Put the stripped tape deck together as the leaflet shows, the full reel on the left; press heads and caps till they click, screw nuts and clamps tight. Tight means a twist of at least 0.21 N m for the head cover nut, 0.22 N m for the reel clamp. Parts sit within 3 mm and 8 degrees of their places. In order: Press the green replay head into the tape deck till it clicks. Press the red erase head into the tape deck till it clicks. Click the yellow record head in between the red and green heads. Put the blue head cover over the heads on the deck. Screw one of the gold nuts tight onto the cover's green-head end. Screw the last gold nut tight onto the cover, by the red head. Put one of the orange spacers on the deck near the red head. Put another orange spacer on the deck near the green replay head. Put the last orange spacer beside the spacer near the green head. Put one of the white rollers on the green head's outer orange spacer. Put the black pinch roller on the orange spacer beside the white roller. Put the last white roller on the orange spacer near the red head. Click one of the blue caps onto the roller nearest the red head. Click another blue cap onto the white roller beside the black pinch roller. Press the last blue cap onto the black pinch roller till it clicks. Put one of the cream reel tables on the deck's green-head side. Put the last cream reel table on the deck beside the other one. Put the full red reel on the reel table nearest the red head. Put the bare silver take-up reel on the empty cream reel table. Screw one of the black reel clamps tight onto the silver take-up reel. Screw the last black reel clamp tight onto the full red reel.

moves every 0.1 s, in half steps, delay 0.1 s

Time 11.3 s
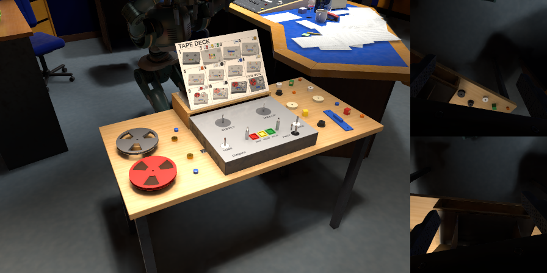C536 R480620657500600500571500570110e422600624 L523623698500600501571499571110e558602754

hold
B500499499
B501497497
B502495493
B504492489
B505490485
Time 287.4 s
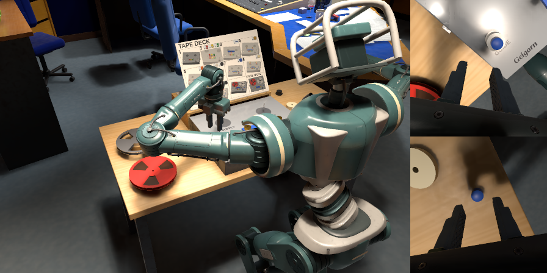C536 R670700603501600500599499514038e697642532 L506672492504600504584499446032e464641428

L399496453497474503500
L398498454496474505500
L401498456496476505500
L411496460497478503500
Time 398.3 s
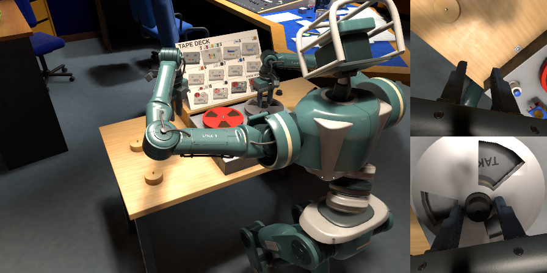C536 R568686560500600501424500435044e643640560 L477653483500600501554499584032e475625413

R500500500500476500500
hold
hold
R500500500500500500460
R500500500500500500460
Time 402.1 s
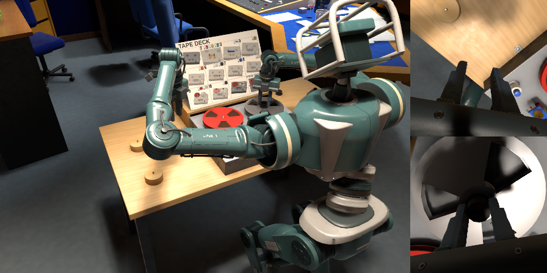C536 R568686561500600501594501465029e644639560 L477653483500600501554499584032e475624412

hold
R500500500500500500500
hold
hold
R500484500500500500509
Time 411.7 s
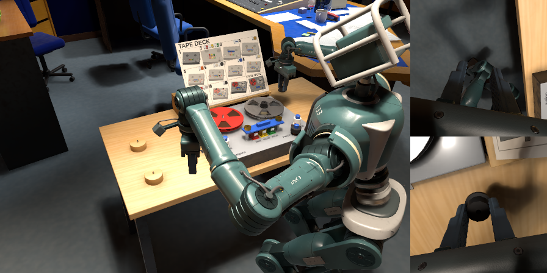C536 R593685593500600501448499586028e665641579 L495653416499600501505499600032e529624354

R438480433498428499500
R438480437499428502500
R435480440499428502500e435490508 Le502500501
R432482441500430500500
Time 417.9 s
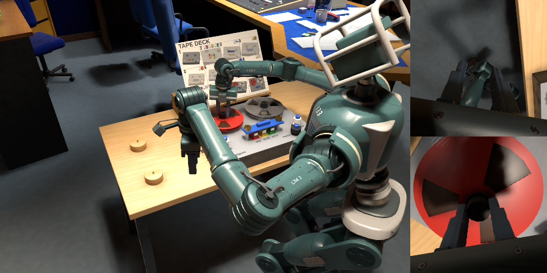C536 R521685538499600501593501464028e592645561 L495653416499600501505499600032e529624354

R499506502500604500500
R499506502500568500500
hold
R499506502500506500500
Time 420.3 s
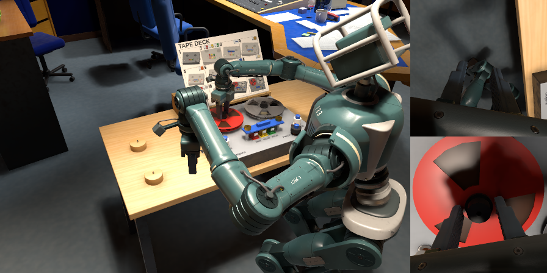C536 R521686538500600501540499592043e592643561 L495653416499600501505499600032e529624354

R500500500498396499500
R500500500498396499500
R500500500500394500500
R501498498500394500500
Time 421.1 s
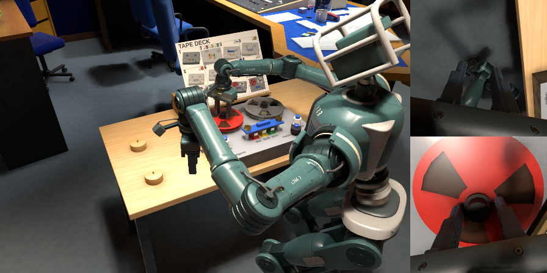C536 R521686538500600501410500543043e592641561 L495653416499600501505499600032e529624354

R500500500500394500500
R500500500500394500500
R500498500500394500500
R500500500500396500500
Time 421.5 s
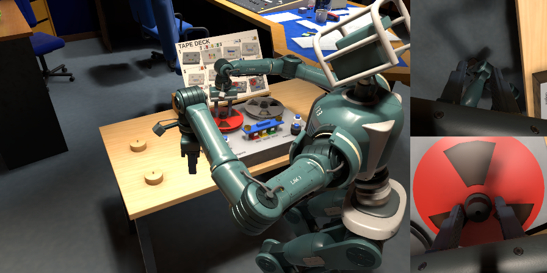C536 R521686538500600501405500468043e592641561 L495653416499600501505499600032e529624354

R500500500500396500500
R500500500500396500500
R500500500500394500500
R500500500498394499500
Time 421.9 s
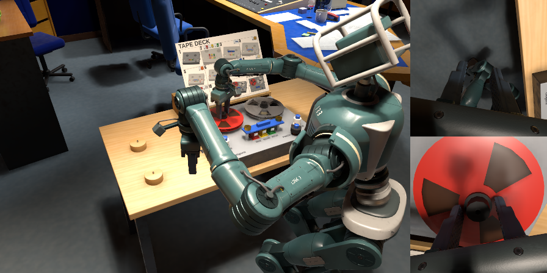C536 R521686538500600501453501412043e592640561 L495653416499600501505499600032e529624354

R500498500498402499500
R500498500500438500500
R500500500
hold
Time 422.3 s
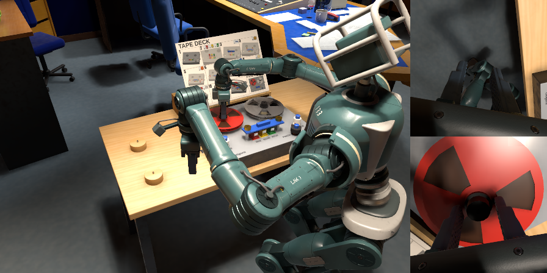C536 R521685538500600501508501400043e592640561 L495653416499600501505499600032e529624354

R500500500500500500500
R500500500
hold
R500500500500500500460
R500500500500500500460
R500500500500500500462
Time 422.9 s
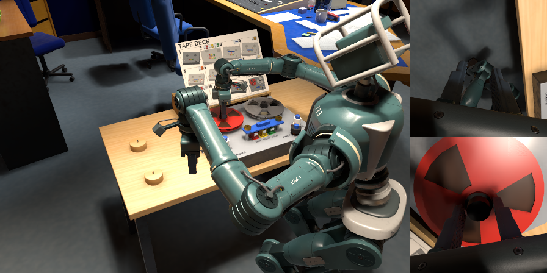C536 R521685538500600501509501400029e592640561 L495653416499600501505499600032e529624354

hold
R500500500500508500500
R500500500500544500500
R500500500500582500500
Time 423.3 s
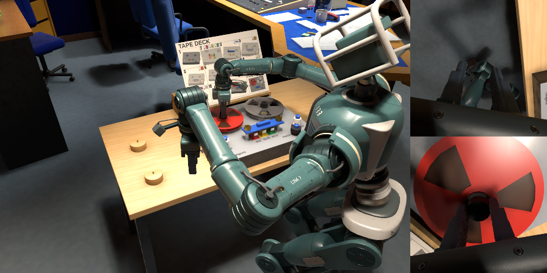C536 R521685538500600501496501400028e592640561 L495653416499600501505499600032e529624354

R500500500500600500500
R500500500500604500500
R500500500500604500500
R500500500500606500500
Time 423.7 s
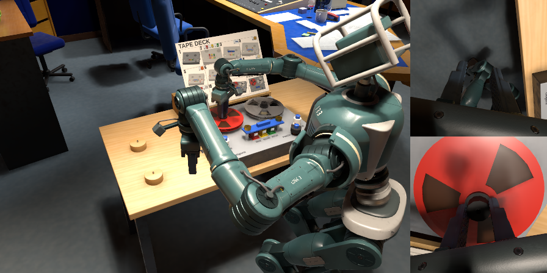C536 R521685538500600500429500429028e592640561 L495653416499600501505499600032e529624354

R498500499500606500500
R498500499500606500500
R498500499500604500500
R498500499500604500500
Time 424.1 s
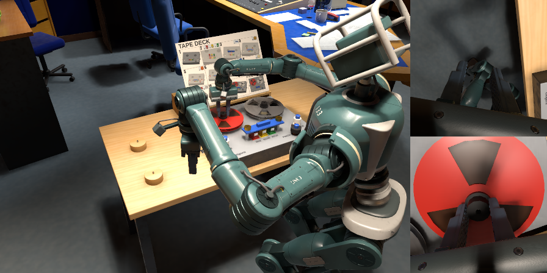C536 R521686538500600500400500499028e592641561 L495653416499600501505499600032e529624354

R498500499500606500500
R498500499500606500500
R498500499500604500500
R498500499500604500500
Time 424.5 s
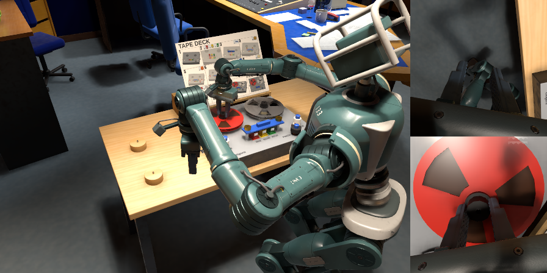C536 R521686538500600500427500568028e592641561 L495653416499600501505499600032e529624354

R498500499500606500500
R498500499500606500500
R498500499500606500500
R498500499500606500500
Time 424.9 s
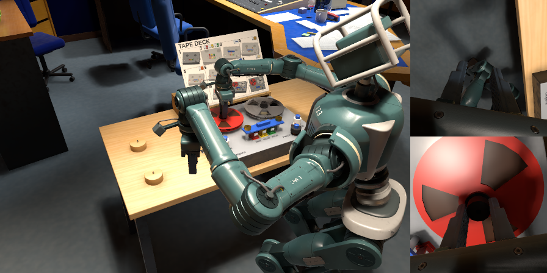C536 R521686538500600500495500600028e592642561 L495653416499600501505499600032e529624354

R497500501500606500500
R497500501500604500500
R497500501500604500500
R497500501500606500500
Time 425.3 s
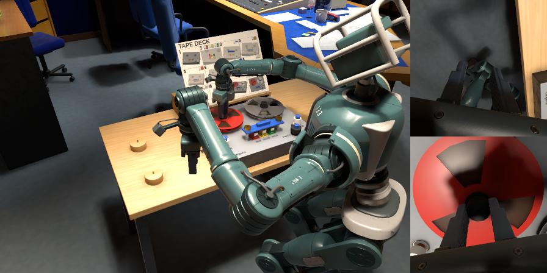C536 R521686538500600500572500569028e592642561 L495653416499600501505499600032e529624354

R497500501502606501500
R497500501502606501500e497510497
R497500501500606500500
R497500501500604500500
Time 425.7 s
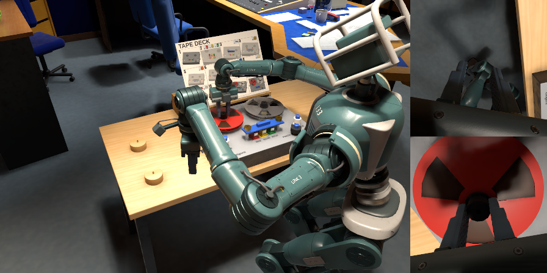C536 R521686538500600500600500508028e592644561 L495653416499600501505499600032e529623354

R497500501500604500500
R499500502500606500500
R499500502502606501500
R499500502501598498500
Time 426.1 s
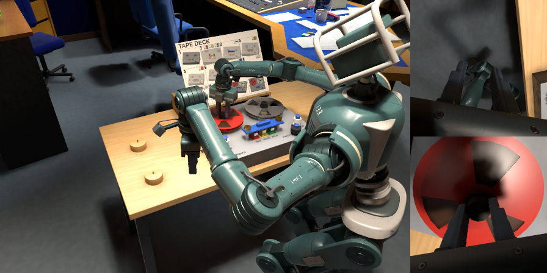C536 R521686538499600500578501437028e592644561 L495653416499600501505499600032e529624354

R499500502500564500500
hold
R500500500500504500500
hold
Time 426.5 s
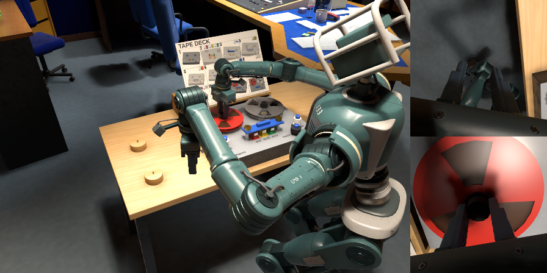C536 R521686538500600500557501418028e592645560 L495653416499600501505499600032e529624354

hold
R499500502500500500515
hold
hold
hold
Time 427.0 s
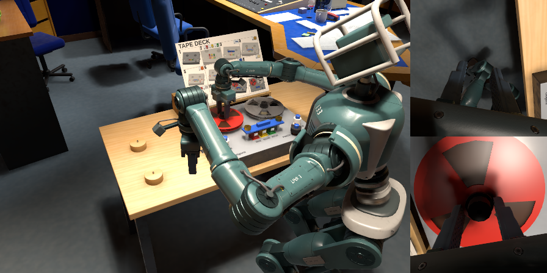C536 R521686538500600500557501418043e592645560 L495653416499600501505499600032e529624354

R501500498500492500500
R501500498500456500500
R500500500500418500500
R500500500500400500500
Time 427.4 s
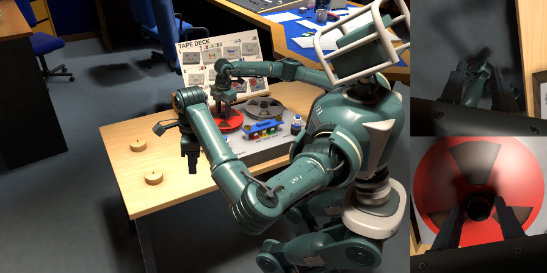C536 R521686538500600501579501439043e592644561 L495653416499600501505499600032e529624354

R500500500500396500500
R500500500500394500500
R500500500500394500500
R500500500500396500500
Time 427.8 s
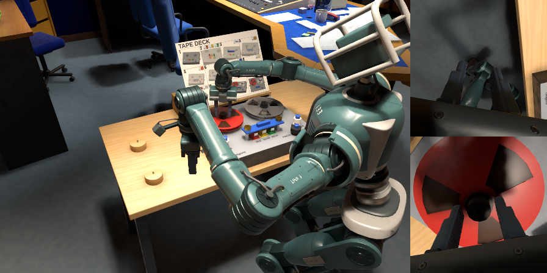C536 R521686538500600500599500511043e592643561 L495653416499600501505499600032e529624354

R500500500500396500500
R500500500500394500500
R500500500500394500500
R500500500500396500500
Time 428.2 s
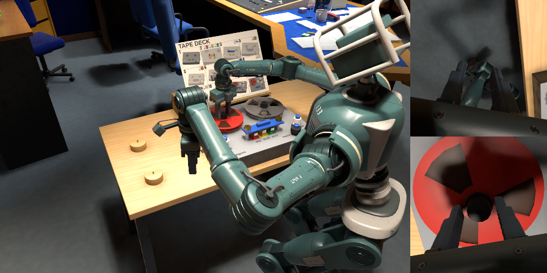C536 R521686538500600501557500582043e592642561 L495653416499600501505499600032e529624354

R500500500500396500500
R500500500500394500500
R500500500500394500500
R500500500500396500500
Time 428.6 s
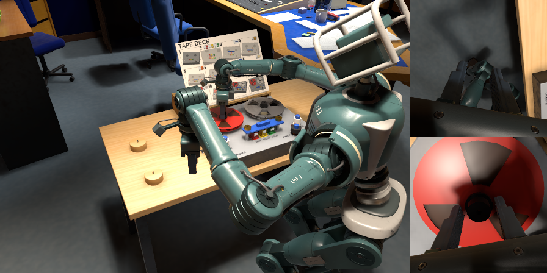C536 R521686538500600501493499600043e592642561 L495653416499600501505499600032e529624354

R500500500500396500500
R500500500498394499500
R500500500498394499500
R500500500500396500500
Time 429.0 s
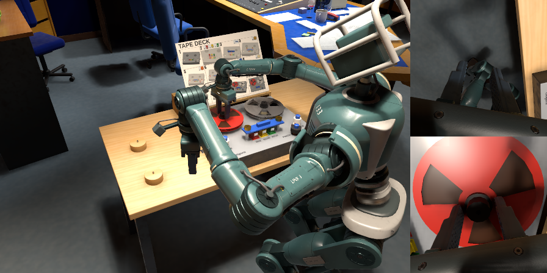C536 R521686538500600500426500567043e592641561 L495653416499600501505499600032e529624354

R500500500500396500500
R500500500500394500500
R500500500500394500500
R500500500500394500500
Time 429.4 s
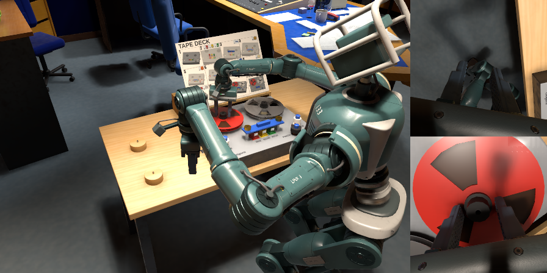C536 R521686538500600501400500497043e592641561 L495653416499600501505499600032e529624354

R500500500500396500500
R500500500500396500500
R500500500500396500500
R500500500500396500500
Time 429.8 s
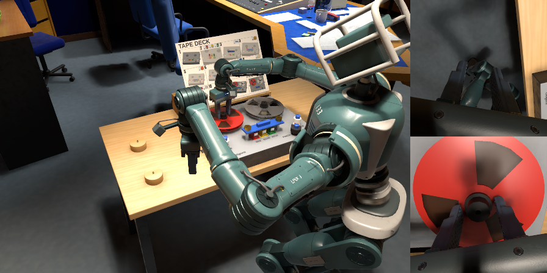C536 R521686538500600501430500428043e592640561 L495653416499600501505499600032e529624354

R500500500500394500500
R500500500500394500500
R499500502501402498500
R500500500501438498500
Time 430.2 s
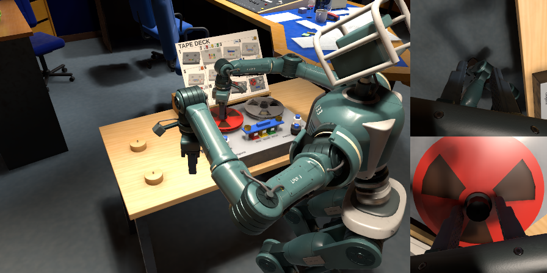C536 R521686538500600501498501400043e592640561 L495653416499600501505499600032e529624354

hold
R500500500500496500500
hold
hold
R500500500500500500460
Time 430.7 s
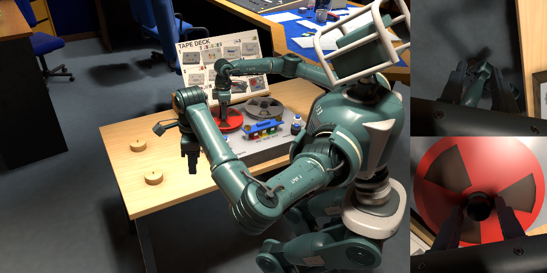C536 R521686538500600501509501400043e592640561 L495653416499600501505499600032e529624354

R500500500500500500460
R500500500500500500460
hold
R500500500
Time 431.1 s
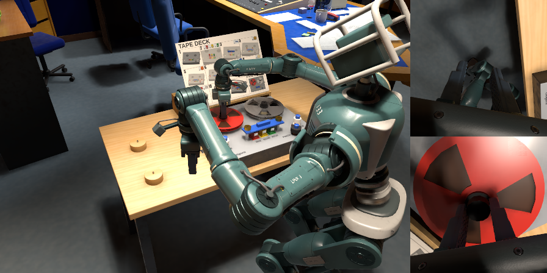C536 R521686538500600501509501400028e592640561 L495653416499600501505499600032e529624354

hold
R500500500500508500500
R500500500500544500500
R500500500500582500500
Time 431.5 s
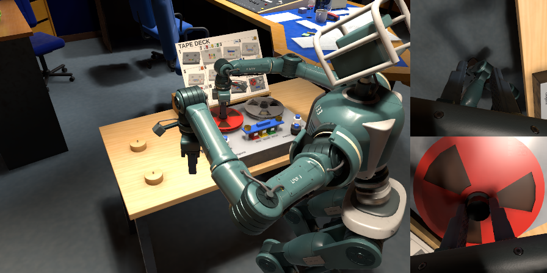C536 R521686538500600501496501400028e592640561 L495653416499600501505499600032e529624354

R500500500500600500500
R500500500500604500500
R500500500500606500500
R500500500500606500500
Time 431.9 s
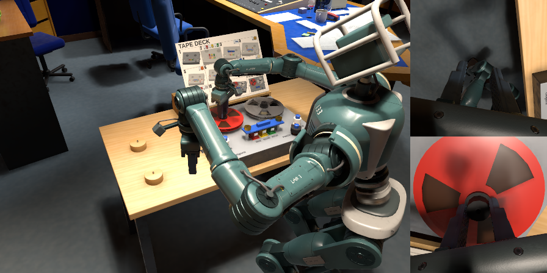C536 R521686538500600501429501430028e592640561 L495653416499600501505499600032e529624354

R501500498500604500500
R499500497500604500500
R499500497500606500500
R499500497502606501500
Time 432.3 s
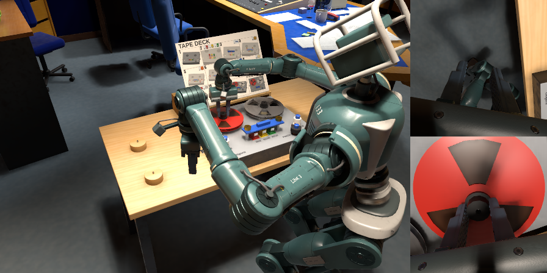C536 R521686538500600500400500499028e592640561 L495653417499600501505499600032e529624354

R499500497502604501500
R498500499500604500500
R498500499500606500500
R496500498500606500500
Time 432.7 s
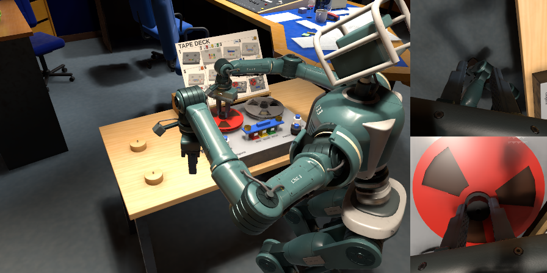C536 R521686538500600501427500568028e592641561 L495653416499600501505499600032e529624354

R496500498500606500500
R496500498500604500500
R496500498500604500500e499512497
R496500498501606503500
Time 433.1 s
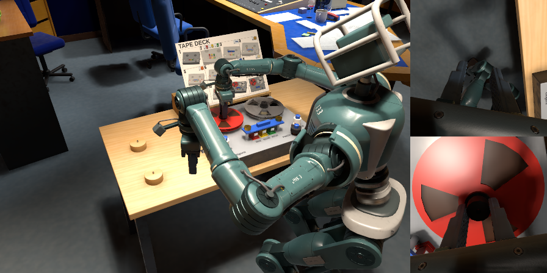C536 R521686538500600500494500600028e592642561 L495653416499600501505499600032e529624354

R496500500501606503500
R496500500502606501500
R497500501502606501500
R497500501502606501500
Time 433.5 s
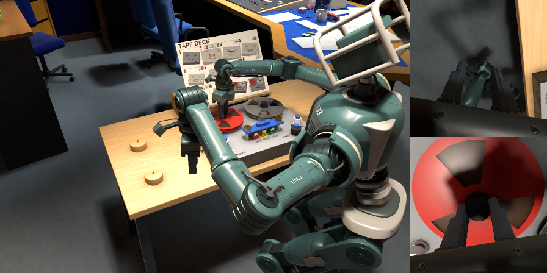C536 R521686538500600500566500575028e592643561 L495653416499600501505499600032e529624354

R497500501502606501500
R497500501502604501500
R497500501502604501500
R497500501502606501500
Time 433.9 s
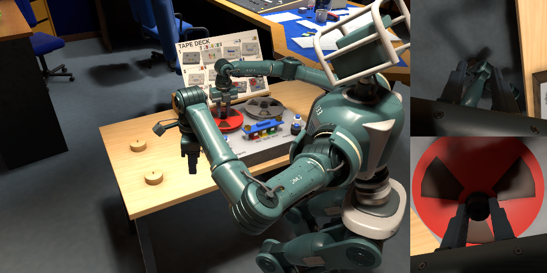C536 R521686538500600500600500509028e592644561 L495653416499600501505499600032e529624354

R499500502502606501500
R499500502500606500500
R499500502500606500500
R499500502500598500500
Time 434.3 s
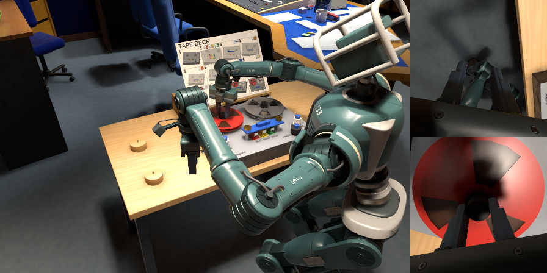C536 R521686538499600500578501437028e592645561 L495653416499600501505499600032e529624354

R499500502500562500500
R499500502500524500500
hold
hold
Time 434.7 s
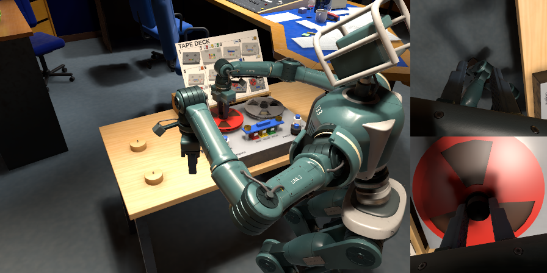C536 R521686538499600500557501418028e592645560 L495653416499600501505499600032e529624354

R499500502500500500515
hold
R500500500
hold
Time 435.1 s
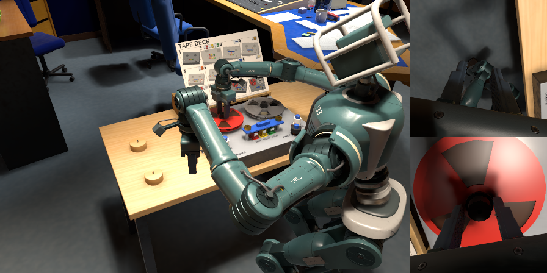C536 R521686538499600500557501418043e592645561 L495653416499600501505499600032e529624354

R500500500500492500500
R500500500500454500500
R500500500500414500500
R500500500500394500500
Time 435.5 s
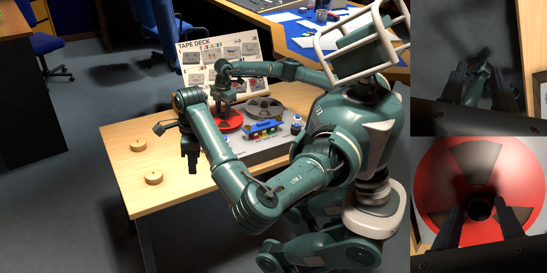C536 R521686538499600500580501440043e592644561 L495653416499600501505499600032e529624354

R500500500500392500500
R500500500500390500500
R500500500500390500500
R500500500500390500500
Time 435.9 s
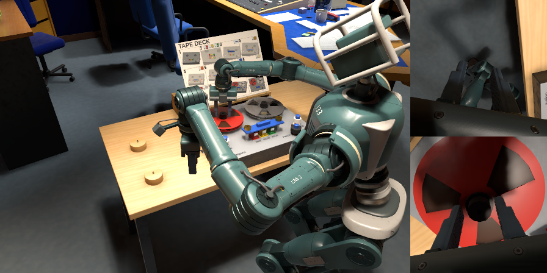C536 R521686538500600500599500515043e592643561 L495653416499600501505499600032e529624354

R500500500500390500500
R500500500500388500500
R500500500500388500500
R500500500500390500500
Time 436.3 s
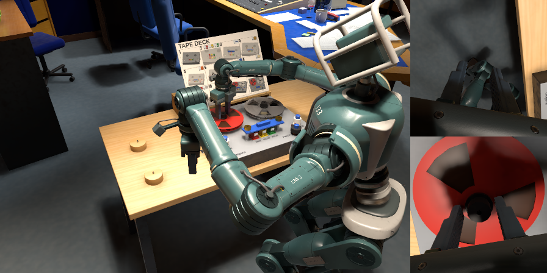C536 R521686538500600501557500582043e592643561 L495653416499600501505499600032e529624354

R500500500500390500500
R500500500500390500500
R500500500500390500500
R500500500500390500500
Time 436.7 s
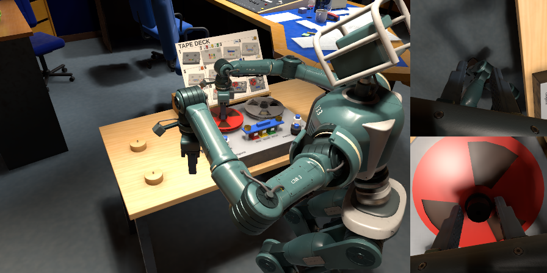C536 R521686538500600501481499598043e592642561 L495653416499600501505499600032e529624354

R500500500498390499500
R500500500498390499500
R500500500500390500500
R501500498500390500500
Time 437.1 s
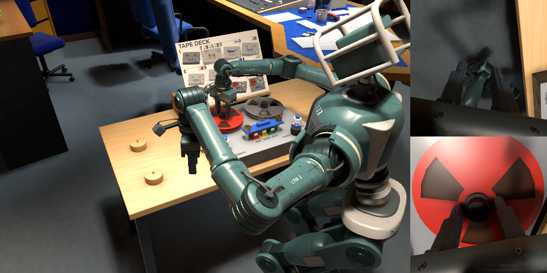C536 R521686538500600501416500554043e592641561 L495653416499600501505499600032e529624354

R500500500500390500500
R500500500500388500500
R500500500500390500500
R500500500498390499500
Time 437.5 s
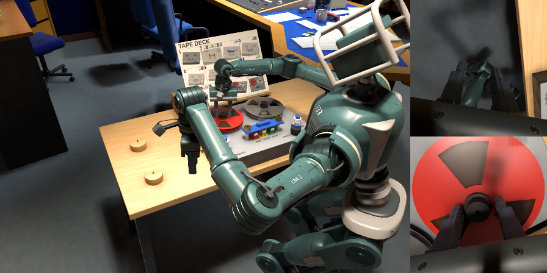C536 R521686538500600501403500477043e592641561 L495653416499600501505499600032e529624354

R500500500498390499500
R500500500500390500500
R500498500500398500500
R500500500500434500500
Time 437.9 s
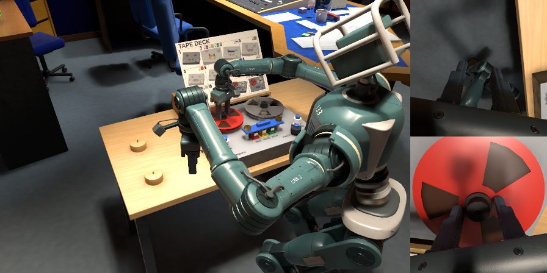C536 R521686538500600501453500412043e592640561 L495653416499600501505499600032e529624354

R500500500
R500500500500496500500
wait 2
R500500500500500500460
R500500500500500500460
R500500500500500500460
hold
